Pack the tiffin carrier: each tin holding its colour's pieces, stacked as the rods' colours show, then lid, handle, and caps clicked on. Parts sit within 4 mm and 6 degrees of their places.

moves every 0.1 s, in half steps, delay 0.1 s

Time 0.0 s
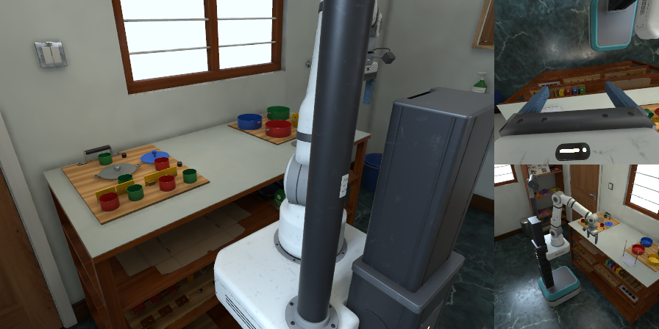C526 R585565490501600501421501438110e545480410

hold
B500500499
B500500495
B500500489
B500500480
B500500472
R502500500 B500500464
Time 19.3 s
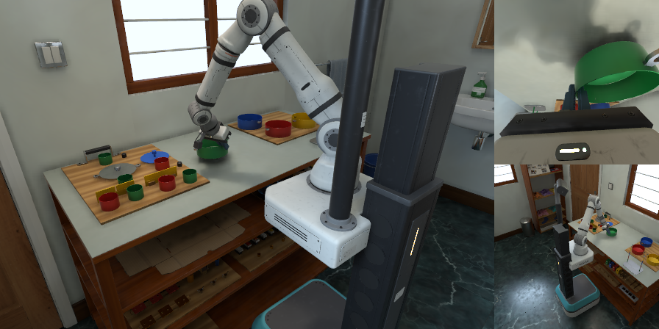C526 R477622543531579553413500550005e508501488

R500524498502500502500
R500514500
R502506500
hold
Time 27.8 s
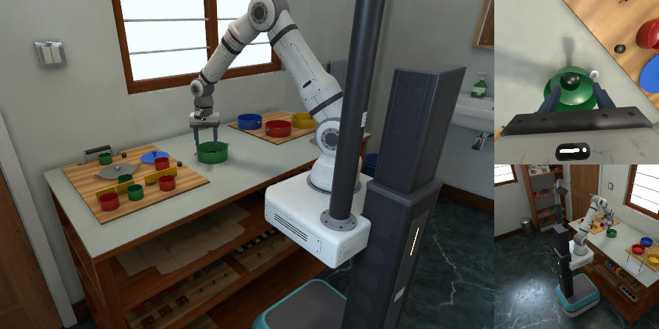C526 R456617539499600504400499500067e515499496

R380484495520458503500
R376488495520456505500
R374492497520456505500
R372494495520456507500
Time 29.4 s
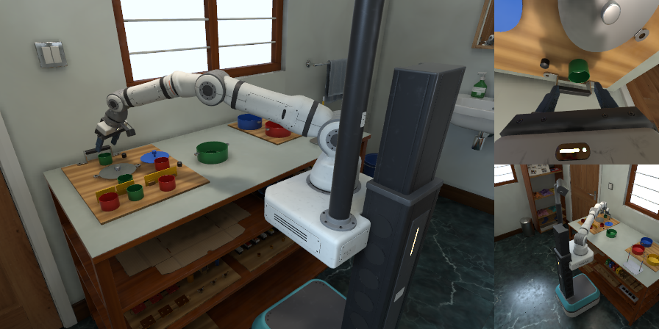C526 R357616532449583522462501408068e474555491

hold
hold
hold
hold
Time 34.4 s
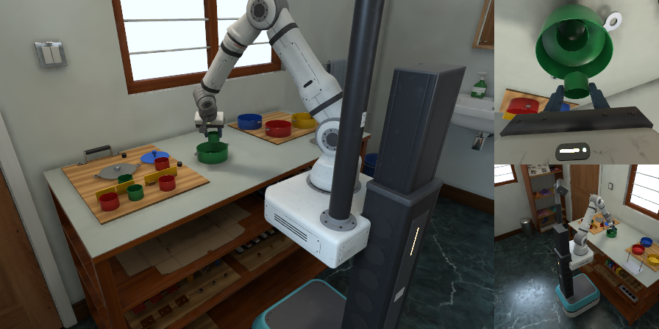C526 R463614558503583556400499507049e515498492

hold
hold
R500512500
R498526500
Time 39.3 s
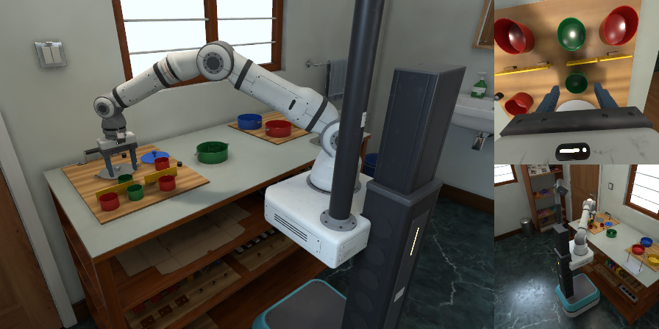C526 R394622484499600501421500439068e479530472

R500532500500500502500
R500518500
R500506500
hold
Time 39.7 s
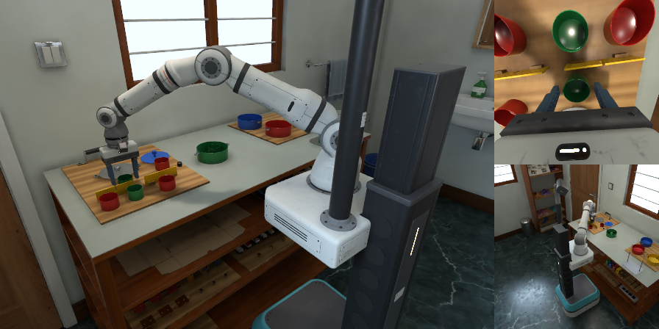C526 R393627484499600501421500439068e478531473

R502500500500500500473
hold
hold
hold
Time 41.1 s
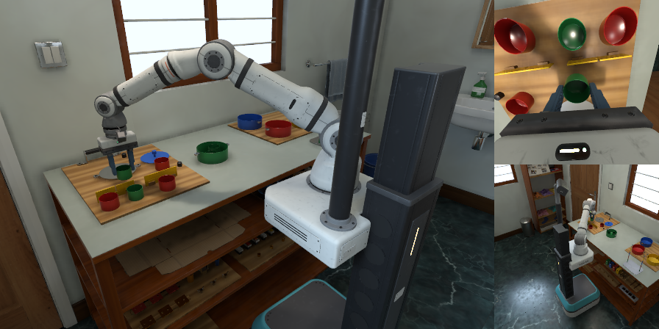C526 R394617485499600501421499438049e481526472

R557474564498478498500
R574478580500470498500
R584482588500466500500
R588486591500466500500
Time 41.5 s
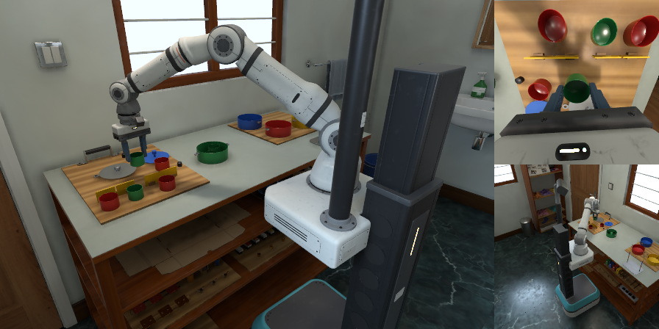C526 R405611497499600500432500427049e489516478

R587492593500466498500
R585496594500466498500
R585498592500466500500
R585500592502466500500
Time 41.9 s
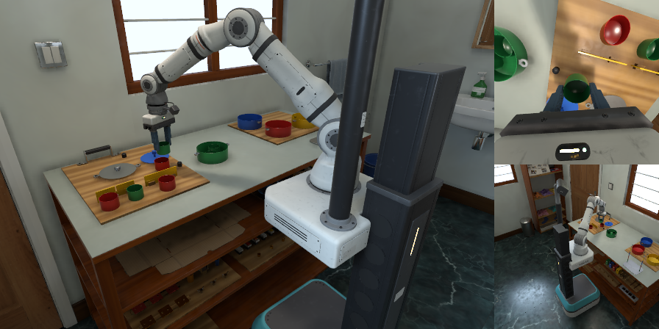C526 R423609517499600500453500412049e500507487

R585502592502466500500
R586506590500466498500
R580512584500468498500
R571518575502472500500
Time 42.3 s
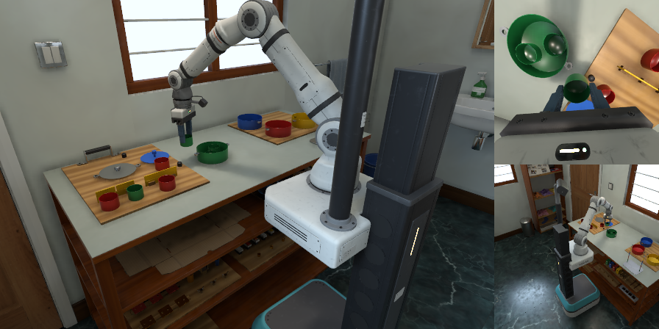C526 R441609537499600500476500403049e510503495

R550520554502480500500
R530520532500488500500
R513514513500494500500
R506506504
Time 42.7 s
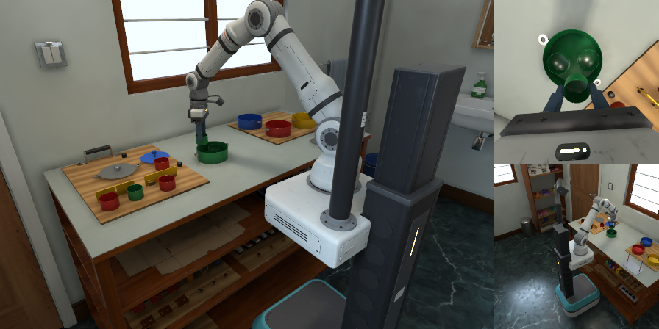C526 R453614549499600500492500400049e514503502

hold
hold
R498512500
R498526498
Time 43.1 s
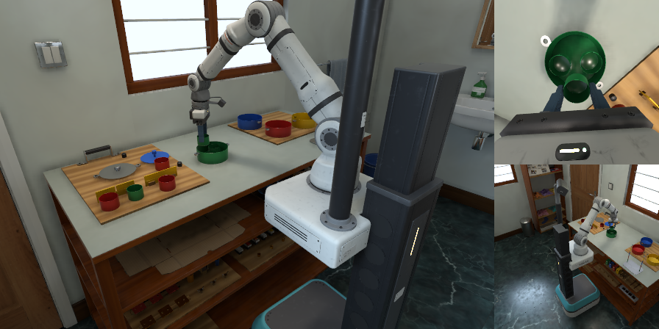C526 R453615549499600501492501400049e514504502

R500540498
R500544500
R500544500
R500542500
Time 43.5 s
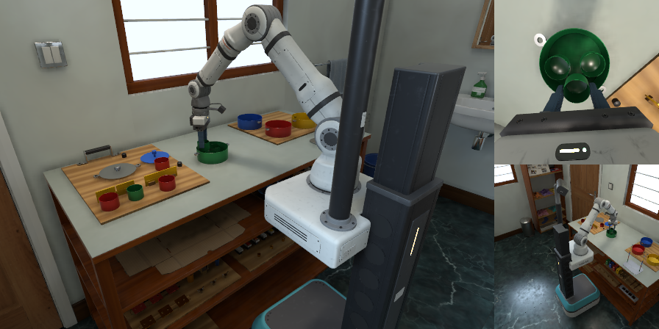C526 R453623549499600501492500400049e510507505

R500532500
R500522500
R500510500
hold
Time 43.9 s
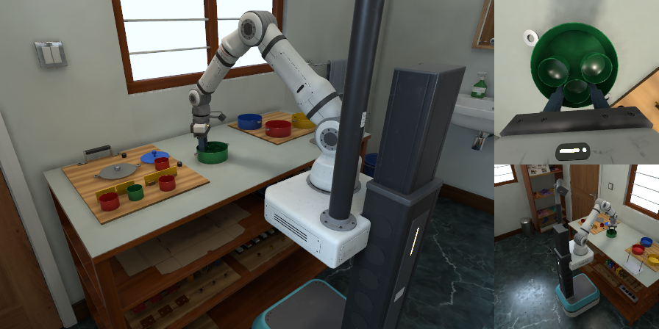C526 R453629549499600501492500400049e509510506

hold
R500502500500500500510
R500502500500500500507
hold
hold
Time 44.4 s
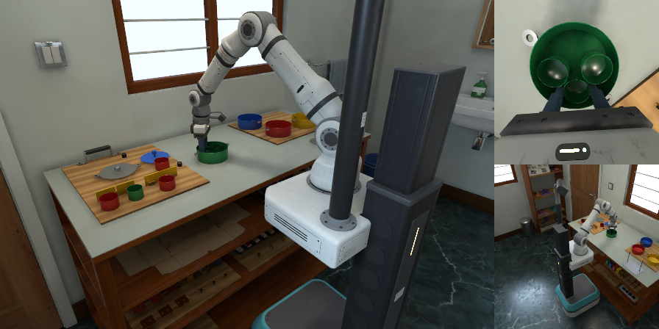C526 R453630549499600501492500400056e509510506

R502488498
R500468500
R498450498
R496444494
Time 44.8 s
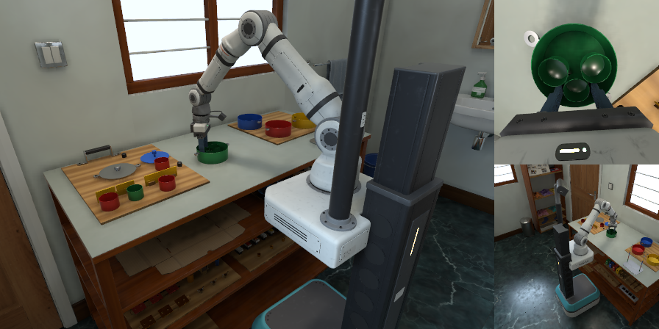C526 R453626549499600501492501400056e511507505

R488450477500500500512
R474462450
R458474421
R445480402500502500500
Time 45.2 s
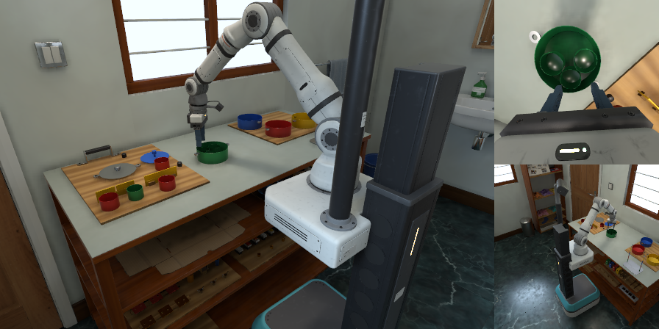C526 R449616542499600501492501400061e511503497

R440486391
R438490385500502500500
R438492385
R438494385500502500500
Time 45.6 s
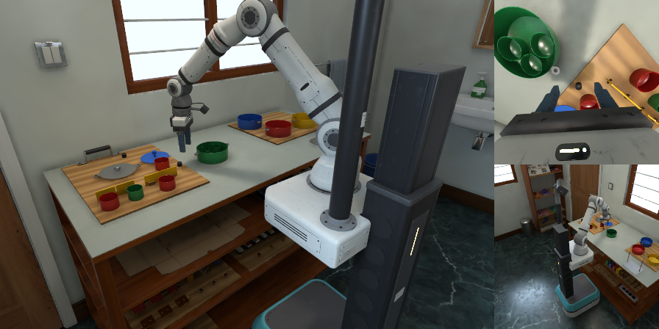C526 R438614522499600501491501400068e507502489

R438498385
R436502385498502500500
R438504387
R438508387500502500500
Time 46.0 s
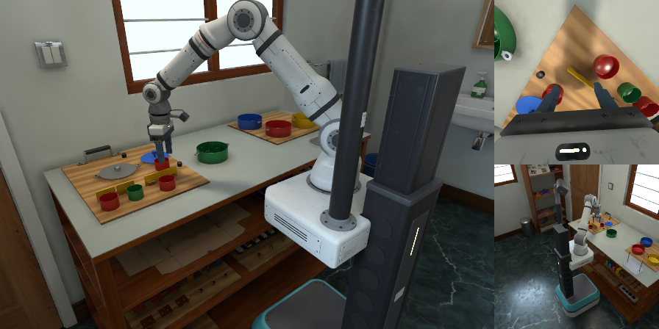C526 R425613497499600501489501401068e501504477

R440510391
R443516398
R456520419498502500500
R470524446
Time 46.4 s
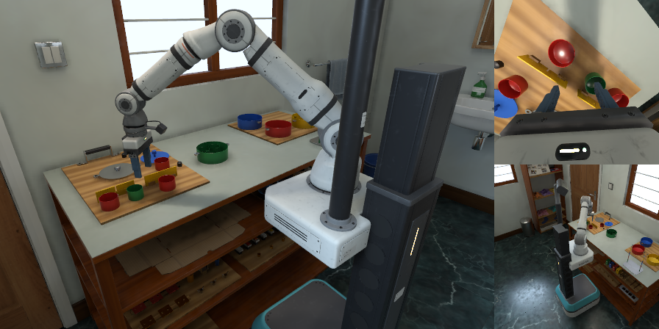C526 R412615474499600501488501401068e493510467

R484518471
R495510488
hold
hold
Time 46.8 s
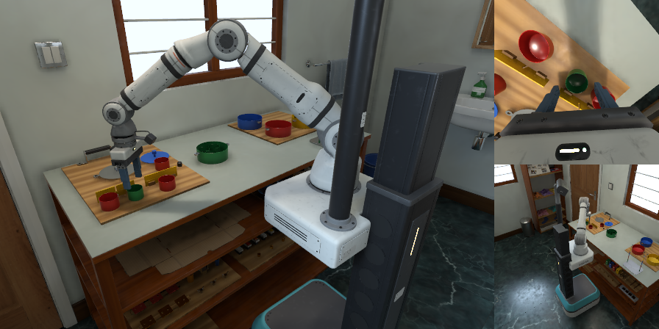C526 R408619466500600501487501401068e489514463

hold
hold
R500518502
R498536500
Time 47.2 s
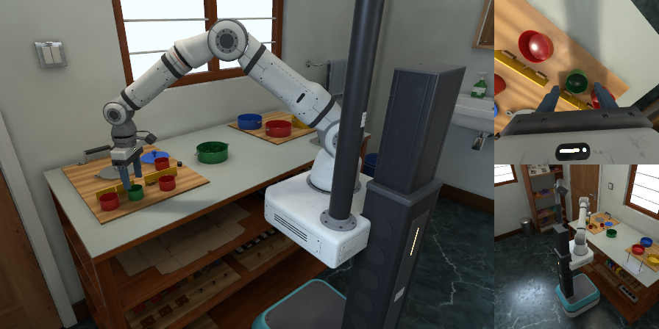C526 R408619466499600501488500401068e489514463

R500542500
R500532500
R502518500
hold
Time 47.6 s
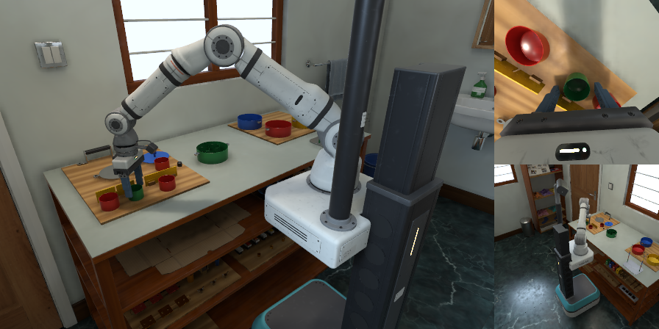C526 R408627466499600500488500401068e486518463

hold
R500498500500500500473
R500500500
hold
hold
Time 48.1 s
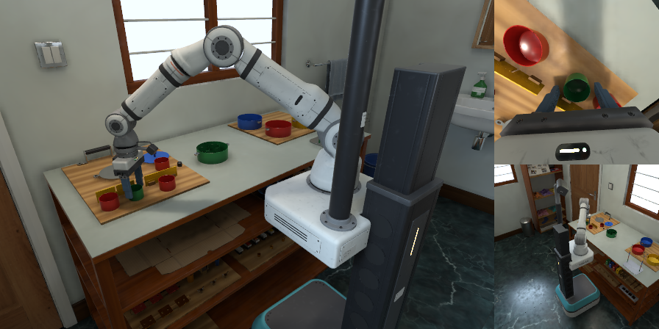C526 R408627466500600500487500401064e486518463

hold
hold
hold
hold
R500478500
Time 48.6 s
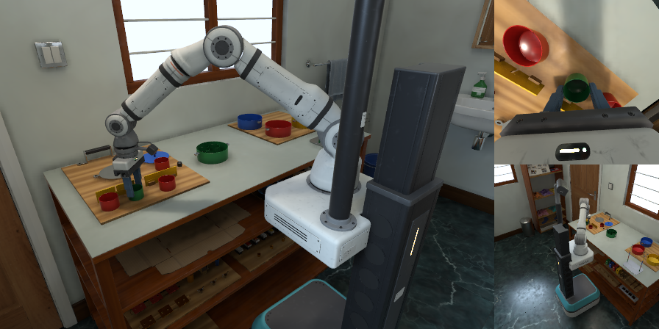C526 R408628466500600500487500401049e486518463

R500456500
R500440500
R504436504
R516446521
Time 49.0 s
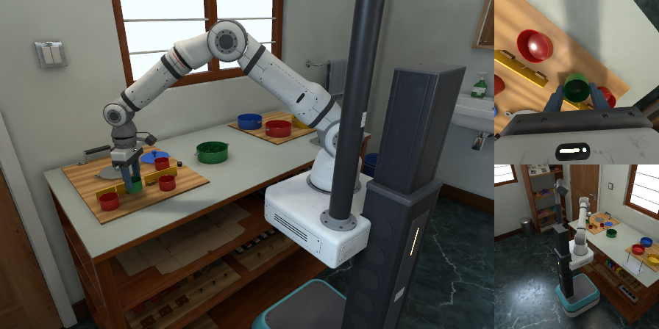C526 R408618466499600500488500401049e488515463

R533462543
R553476568500498500500
R568480587
R577484598
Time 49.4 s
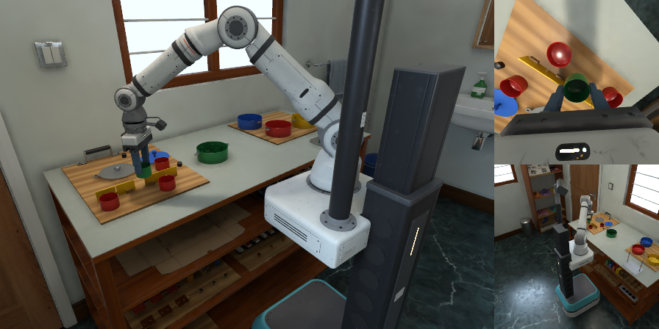C526 R416611477499600500488500401049e495507467

R579488600
R579492600500498498500
R581492602
R581496602500498500500
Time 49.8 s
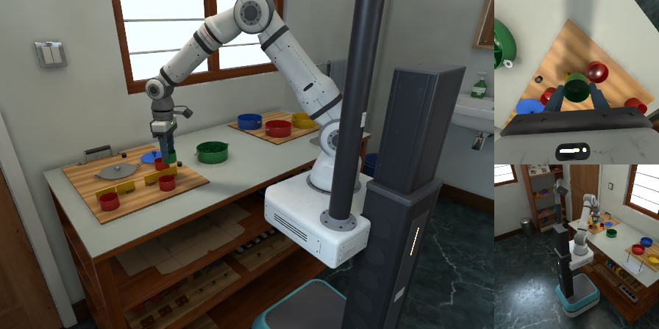C526 R433609498499600500489500401049e506499476

R581498602
R579500600
R579502600502498498500
R579506602
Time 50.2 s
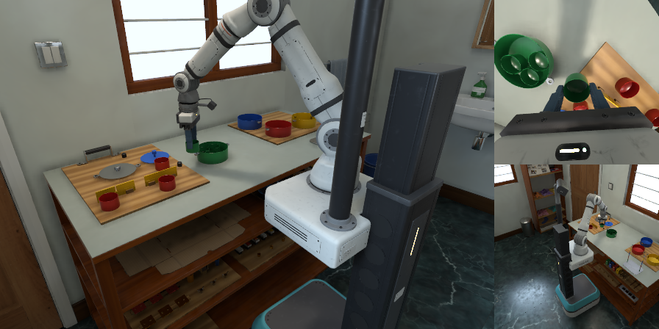C526 R450608520499600500490500400049e516495485

R579508600
R573512594500498500500
R564516583
R548520562
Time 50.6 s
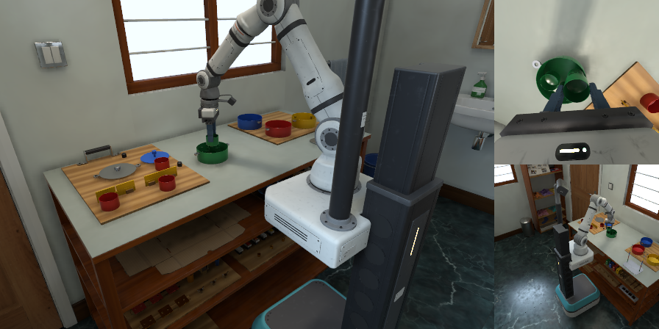C526 R466611541499600500492500400049e522494494

R529522538
R513514515
hold
R500498500
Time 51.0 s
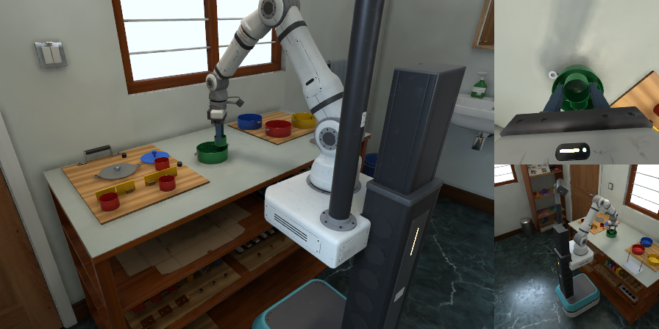C526 R471614548499600500492500400049e524496500

hold
R500502500
R498514500
R498526500
R500538500
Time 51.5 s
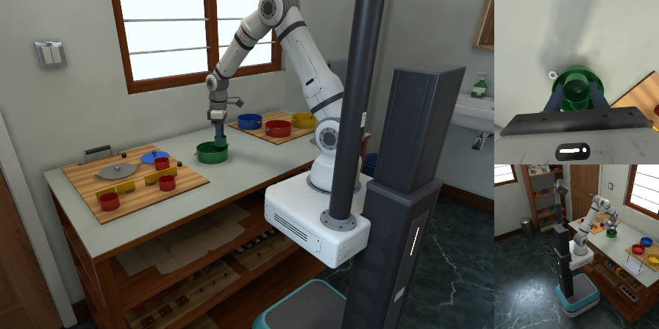C526 R471615548499600501492501400049e523496500

R502544500
R500544500
R500540500
R500532498
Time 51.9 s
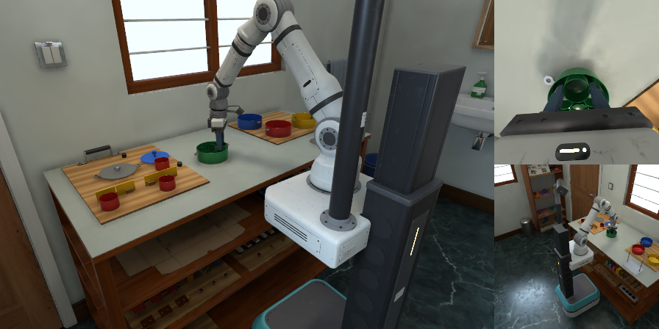C526 R471625548500600500492500400049e519501504

R500522500
R500512500
hold
hold
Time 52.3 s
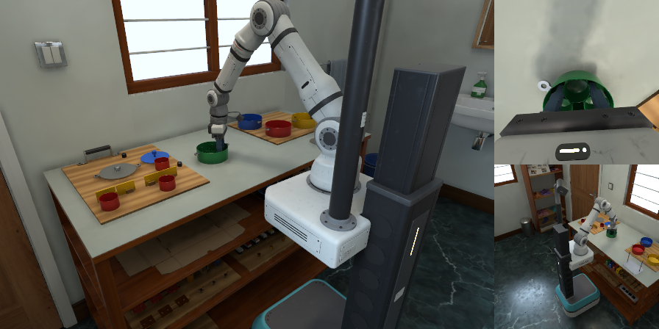C526 R471629548500600501492501400049e518503505

R500502500500500500510
R500502500500500500507
hold
hold
R500488500
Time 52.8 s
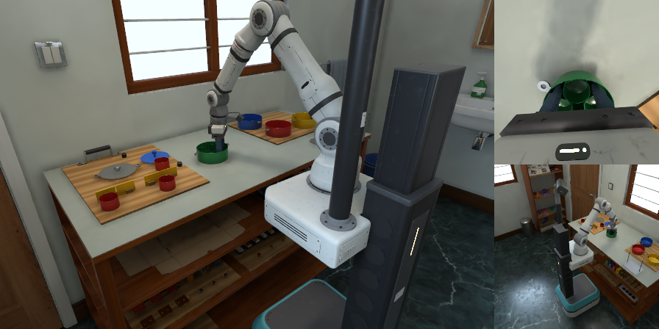C526 R471630548500600501492500400056e518503506

R500468500
R498452502500498500500
R496448504500494500500
R485456509500482500460
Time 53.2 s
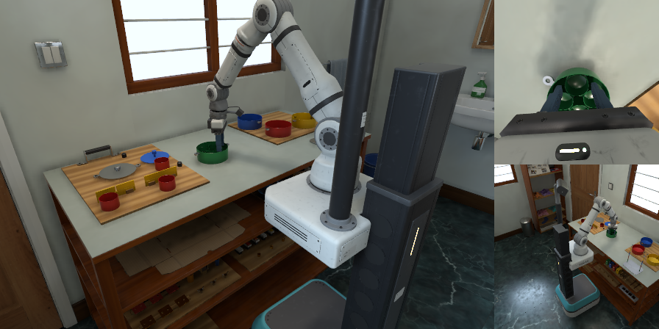C526 R471623548499600501493501400056e520500504

R470470520500466500460
R456484531500448500460
R445494536500436500466
R443498538500434500500
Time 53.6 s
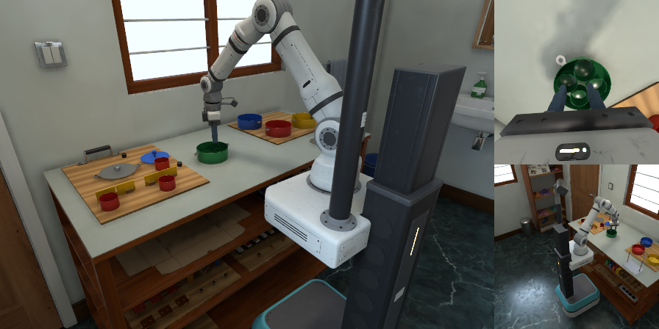C526 R464617553500600501522501402035e519500503

R445502536500436500500
R456508529500448500500
R468514520500464502500
R483512513502478502500
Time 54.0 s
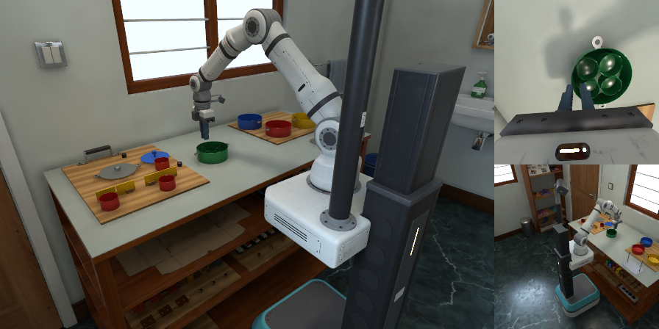C526 R453618560500600500560500420015e512508508

R494506506
hold
hold
hold
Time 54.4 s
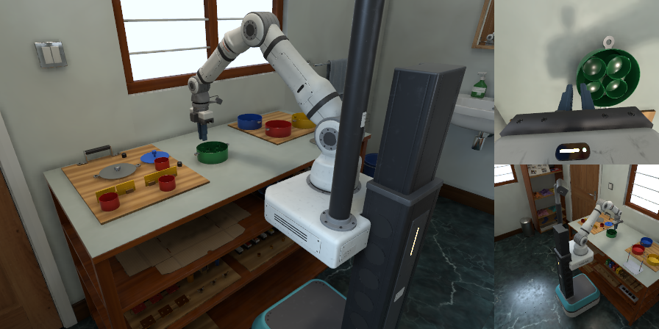C526 R452619561499600501565501424015e511510509

R502520500
R502540498
R502548498
R500538500
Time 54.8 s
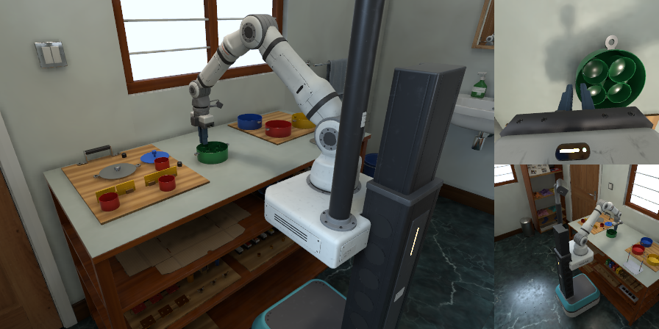C526 R452625561499600501565501424015e510512510

R500522500
hold
hold
R500498500500500500486
R500500500
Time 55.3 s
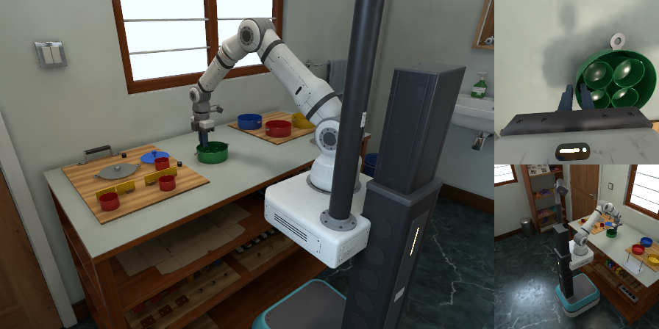C526 R452629561499600501565501424015e508514512

hold
hold
hold
hold
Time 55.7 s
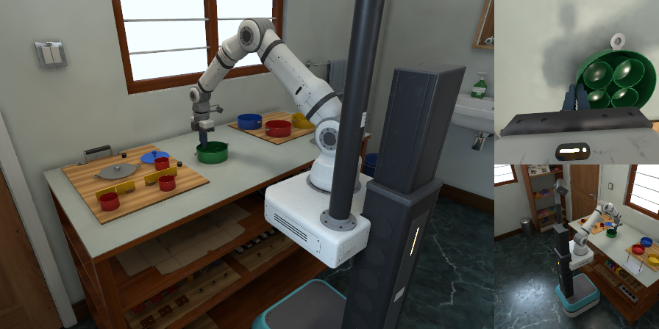C526 R452629561499600501565501424004e508514512

R500500500500500500500
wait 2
R510484503
R522468506
R543448513
R563436521
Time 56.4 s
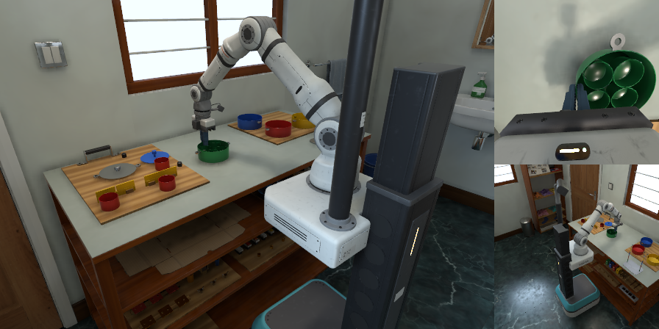C526 R454626562499600501565502424004e510512511

R580428528
R594424531
R602426534498502498500
R606428536
